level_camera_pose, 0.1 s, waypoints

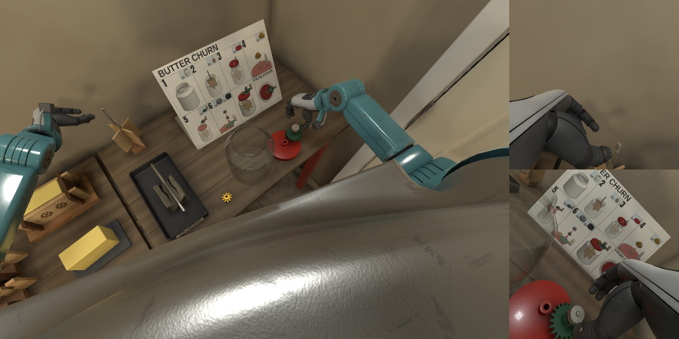R 146 609 461, 0 100 0, -64 0 77, 48, tips 15 15 125, 21 79 126, 4 79 126. L -468 477 382, 30 64 70, 92 -1 -38, 16, tips 15 -25 125, 15 -68 125, 7 -44 74. Base. Camera 735, 0 91 41, 100 0 0
R537652365500600500436500577048t500500500i500500500m500500500 L383619345530564570592499462016t500500500i500500500m500500500 B500500500

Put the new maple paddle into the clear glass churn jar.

R536652365500600500436500577048 L383619346530564570592500461016i500500501
